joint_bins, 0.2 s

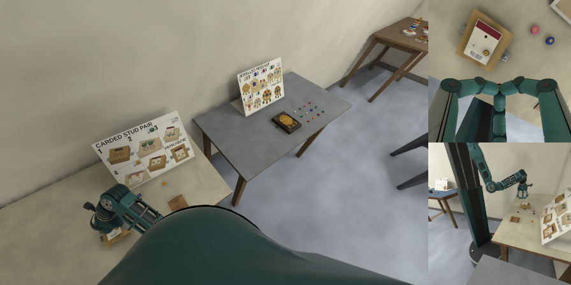R joints -48 10 104 37 -91 119, 293 343 121, 5 8 -100, 44 -90 -5, 5, tips 0 -11 136, 9 5 136, -9 5 136. Torso joints 767. Base. Camera 102 -13 852, 58 -10 -81, -17 -99 0

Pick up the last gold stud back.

114 153 83 128 132 119 0 128 128 128 128 128 128 128 128 128 128 128 128 128
